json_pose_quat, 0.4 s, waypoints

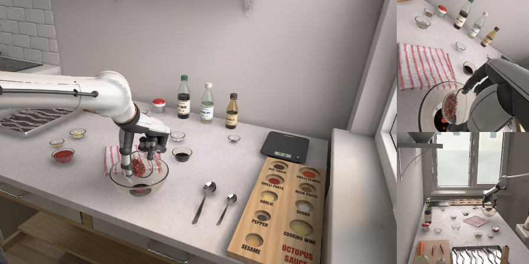R 500 -52 104, 1 5 -100, 100 0 1, 51, tips 21 17 176, 22 115 178, 9 64 89, -15 61 79, -31 59 72. Base. Camera -87 -526 568, 81 40 -44, 46 -88 5
{"arm": {"position": [0.500, -0.052, 0.104], "rotation": [0.014, -0.706, -0.708, -0.023], "gripper": 0.051, "thumb": [0.021, 0.017, 0.176], "index": [0.022, 0.115, 0.178], "middle": [0.009, 0.064, 0.089], "ring": [-0.015, 0.061, 0.079], "little": [-0.031, 0.059, 0.072]}, "base": [0.000, 0.000, 0.000]}

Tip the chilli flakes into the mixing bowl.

{"arm": {"position": [0.492, -0.053, 0.092], "rotation": [0.154, -0.691, -0.688, -0.159], "gripper": 0.036, "thumb": [0.022, 0.030, 0.176], "index": [0.022, 0.102, 0.177], "little": [-0.030, 0.058, 0.073]}}
